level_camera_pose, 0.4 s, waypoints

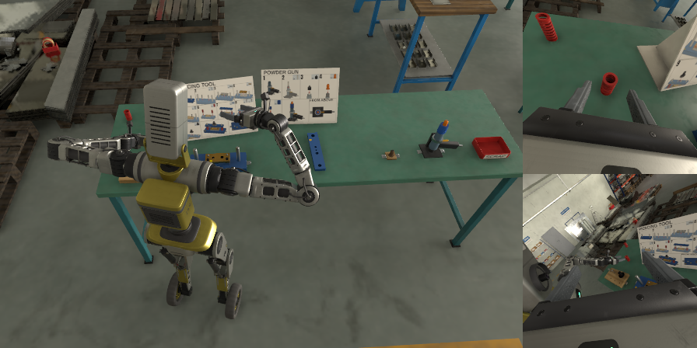R -116 1018 1102, -81 20 56, 59 36 72, 110. L -614 1435 1365, 17 60 78, 98 -1 -21, 64. Base. Camera 1518, -1 79 61, 100 1 0
R471754526419520556559536572110 L347859591517560578598499479064 B500500500

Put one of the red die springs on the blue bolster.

L348864597517560578598499479055
